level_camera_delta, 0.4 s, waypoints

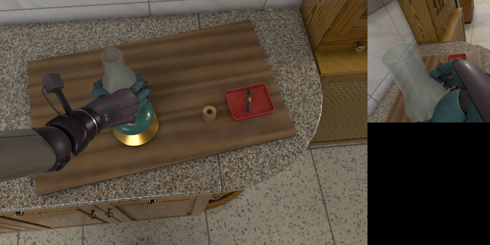R -129 615 354, -11 58 81, 99 0 13, 68, tips 16 4 124, 21 86 125, 4 87 125, -13 85 122, -28 83 109. Camera 893, 2 92 39, 100 -2 0

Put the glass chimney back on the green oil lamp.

R502509502498501499485t499524499i500489500m500492499r500497500l500500500
